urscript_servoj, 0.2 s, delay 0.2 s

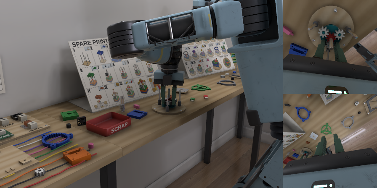R joints 125 71 -87 115 -77 104 -100, 401 -364 298, 1 0 -100, -57 -82 -1, 23. L joints 97 28 -102 118 -108 80 -159, 354 83 41, 0 1 -100, -95 -31 0, 28. Torso joints 465. Base. Camera -167 1088 429, 52 -80 -30, -84 -54 0
servoj([2.1871, 1.2388, -1.5219, 2.0095, -1.3478, 1.8120, -1.7401]) # right
rq_move(202) # right
servoj([1.6875, 0.4913, -1.7818, 2.0658, -1.8897, 1.3980, -2.7729]) # left
rq_move(190) # left
set_torso([0.465])
set_base([0.000, 0.000, 0.0000])

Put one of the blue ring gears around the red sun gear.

servoj([1.6974, 0.4933, -1.7742, 2.0740, -1.8772, 1.4060, -2.7706]) # left
rq_move(162) # left
set_base([0.000, 0.000, -0.0002])
